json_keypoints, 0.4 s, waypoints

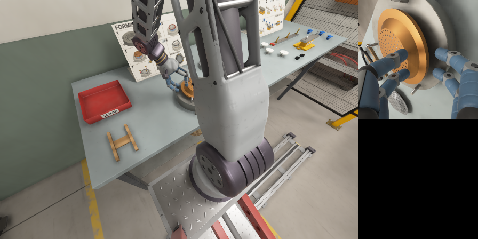R 704 -143 84, -34 -48 -81, 47 66 -58, 41, tips 19 -23 146, 18 34 147, -18 32 147, -18 -23 146. Base. Camera 283 151 490, 48 -31 -82, -54 -84 0
{"arm": {"points": [744.8, -85.1, 181.1, 690.3, -162.7, 101.5, 718.5, -122.4, 66.1], "thumb": [18.6, -22.7, 146.2], "index": [18.4, 33.9, 146.8], "middle": [-18.4, 32.4, 146.9], "ring": [-18.4, -22.8, 146.5]}, "base": [0.0, 0.0, 0.000]}

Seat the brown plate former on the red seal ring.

{"arm": {"points": [744.8, -85.1, 191.1, 691.6, -160.8, 109.9, 717.2, -124.3, 77.7], "thumb": [18.6, -22.9, 146.3], "index": [18.4, 27.2, 146.4], "middle": [-18.4, 26.2, 146.5], "ring": [-18.4, -23.0, 146.4]}}
